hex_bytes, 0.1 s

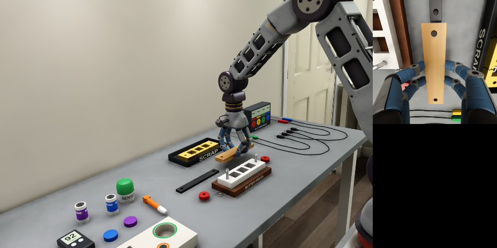R 145 435 1014, 0 100 0, -70 0 72, 33, tips 18 -24 145, 18 25 146, -18 25 146, -18 -25 146. Base. Camera 483, -2 30 95, 100 7 0

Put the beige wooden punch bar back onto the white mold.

86A799716800800800DAF800800800800800800800800800800800800800800800
